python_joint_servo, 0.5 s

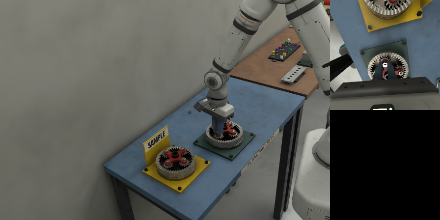R joints 6 26 127 0 27 -72, 466 -42 75, -1 0 -100, 92 -40 -1, 12. Torso joints 538. Base. Camera 143 881 814, 42 -73 -54, -89 -44 -11
arm.servo_j([0.103, 0.453, 2.221, -0.003, 0.473, -1.264])
arm.gripper.move(0.012)
torso.move(0.538)
base.move(0.000, 0.000, 0.000)

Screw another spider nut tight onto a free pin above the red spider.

arm.servo_j([0.103, 0.454, 2.221, 0.003, 0.478, -0.395])
arm.gripper.move(0.007)
